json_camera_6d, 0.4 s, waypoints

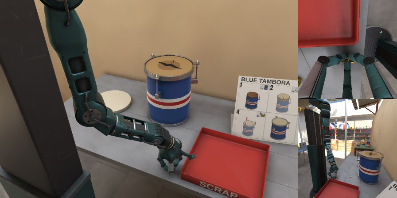R 90 298 1021, 4 83 55, -86 31 -40, 9, tips 0 -13 151, 10 6 152, -12 7 152. Base. Camera 831, -4 -83 -55
{"arm": {"position": [0.090, 0.298, 1.021], "rotation": [0.502, 0.458, -0.734, -0.864, 0.306, -0.400], "gripper": 0.009, "thumb": [0.000, -0.013, 0.151], "index": [0.010, 0.006, 0.152], "middle": [-0.012, 0.007, 0.152]}, "base": [0.000, 0.000, 0.000]}

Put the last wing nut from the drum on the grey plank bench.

{"arm": {"position": [0.090, 0.298, 1.022], "rotation": [0.503, 0.458, -0.733, -0.863, 0.307, -0.400], "gripper": 0.007, "thumb": [0.000, -0.014, 0.151], "index": [0.011, 0.006, 0.152], "middle": [-0.014, 0.007, 0.152]}, "base": [0.000, 0.000, 0.000]}
